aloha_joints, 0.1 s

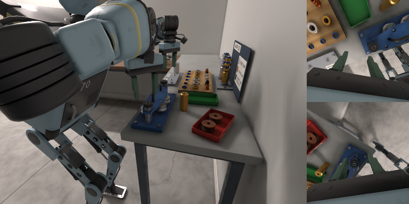R joints 130 31 -81 118 104 -98 134, 406 -96 175, 1 2 -100, -72 -69 -2, 56. L joints 124 64 -74 123 -77 105 -155, 409 294 175, 0 -1 -100, -59 -81 0, 56. Torso joints 364. Base. Camera 569 -535 374, -27 85 -45, 96 28 -4
[2.163, 1.122, -1.283, 2.154, -1.348, 1.835, -2.705, 0.51, 2.263, 0.548, -1.405, 2.055, 1.811, -1.708, 2.346, 0.51, 0.364, 0.000, 0.000, 0.000]

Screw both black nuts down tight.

[2.160, 1.137, -1.280, 2.145, -1.354, 1.842, -2.729, 0.51, 2.262, 0.567, -1.403, 2.056, 1.812, -1.717, 2.328, 0.51, 0.364, 0.000, 0.000, 0.000]
